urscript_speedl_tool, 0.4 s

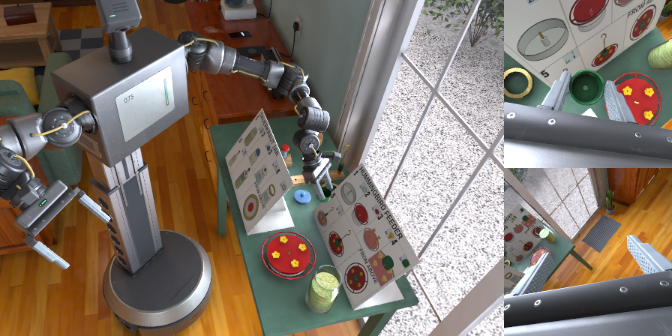R -301 733 469, 73 60 -33, -47 9 -88, 110. L 326 1106 941, 44 85 -30, -56 -1 -83, 51. Camera 1324, 4 73 68, 100 -6 0

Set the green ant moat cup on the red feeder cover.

speedl(in_tool([0.000, 0.000, 0.000, 0.00, 0.00, 0.00]), a=5) # right
rq_move(0) # right
speedl(in_tool([0.029, 0.187, 0.119, 0.31, -0.17, -0.52]), a=5) # left
rq_move(162) # left
